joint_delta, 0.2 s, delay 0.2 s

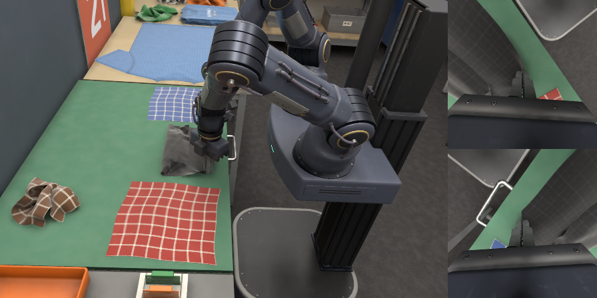R joints -55 65 -51 123 -116 -29 7, 356 -110 753, 0 0 -100, 71 70 0, 2. L joints 6 54 27 119 -73 44 -54, 365 88 753, 0 0 -100, -71 71 0, 2. Torso joints 474. Base. Camera 384 875 1443, -6 -79 -61, -100 2 7

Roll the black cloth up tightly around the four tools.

R501502500499500499501498 L499506499493499499499498 B500500500
